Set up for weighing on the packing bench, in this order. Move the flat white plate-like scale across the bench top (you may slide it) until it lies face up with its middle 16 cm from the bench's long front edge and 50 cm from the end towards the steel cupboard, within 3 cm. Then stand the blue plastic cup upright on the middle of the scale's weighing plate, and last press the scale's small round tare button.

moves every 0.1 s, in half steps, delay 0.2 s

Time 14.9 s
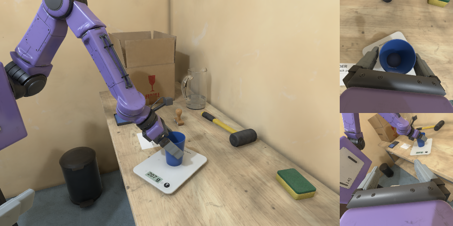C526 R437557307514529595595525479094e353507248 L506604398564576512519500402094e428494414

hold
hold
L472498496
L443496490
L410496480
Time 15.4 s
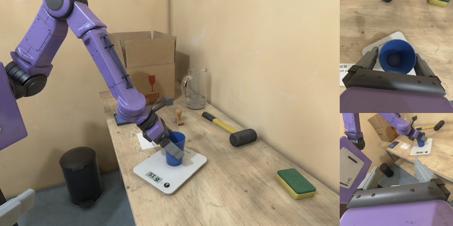C526 R437557307514529595595525479094e353507248 L506604398564576512519500402094e428494414

L401496469e465474486
L432506447503490497500e483492449
L476516424504478495460e507518417
L519528407504470495460e529542400
L537532402502468494460e535558400
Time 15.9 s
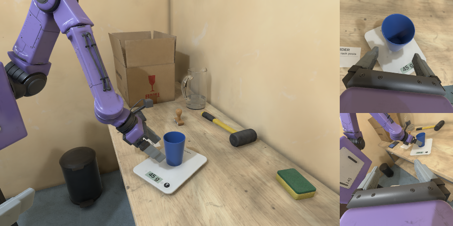C526 R437557307514530595595524479094e353507248 L491604390565575515523500403074e424491409

L542534406502470494460e536564411
L537532417501472496460e532564424
L526532439501480496485
L516534461
L507538481
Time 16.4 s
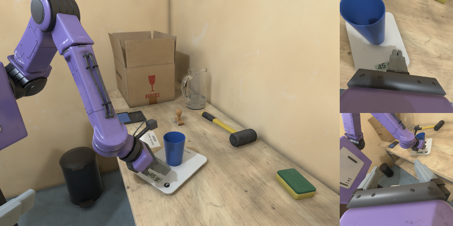C526 R437557307514529595595525479094e353507248 L498610374562572529542501409000e430500394

L504538493498500499500
L501528498
hold
hold
hold
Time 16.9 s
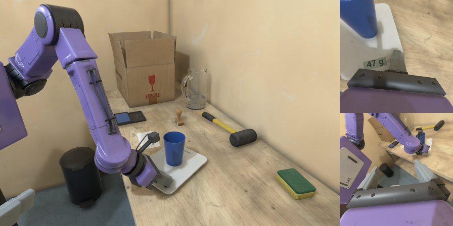C526 R437557307514529595595524479094e353507248 L500616370562572531545500411000e433508388

hold
L500486500499500502500
L500464500499500502512
L498440493
L494424484500500500529
L490416470
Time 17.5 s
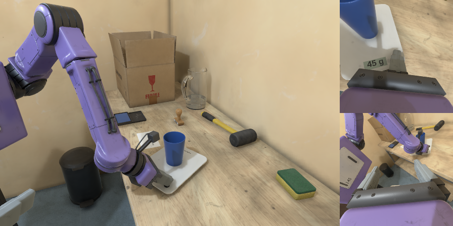C526 R437557307514529595595525479094e353507248 L500615370562572531545500411006e433507388

L486414461500500500523e464460508
L486414454e463464504
L487414452500500500522
L485414450
L485416452500500500513
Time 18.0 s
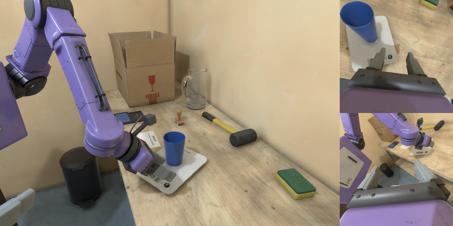C526 R437557307514529595595525479094e353507248 L498598364562572531545500411058e426498392

L488426457
L490440464
L494462477
hold
hold
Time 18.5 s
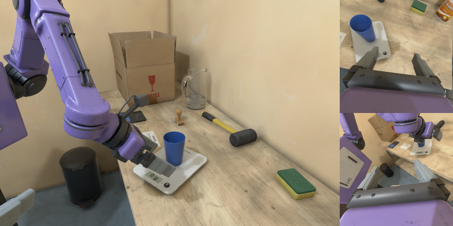C526 R437557307514529595595525479094e353507248 L495581354562572531545500410094e420493392

hold
hold
hold
hold
hold
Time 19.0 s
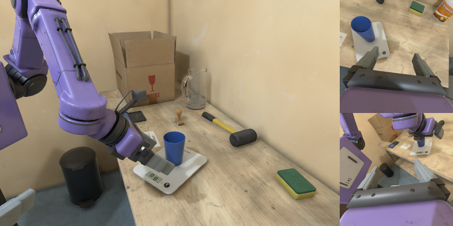C526 R437557307514529595595525479094e353507248 L495580353562572531545500411094e420493392

hold
hold
hold
hold
hold
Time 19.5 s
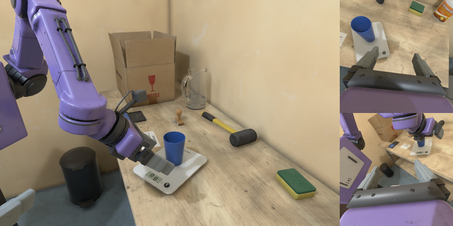C526 R437557307514529595595525479094e353507248 L495580353562572531545500411094e420493392

done
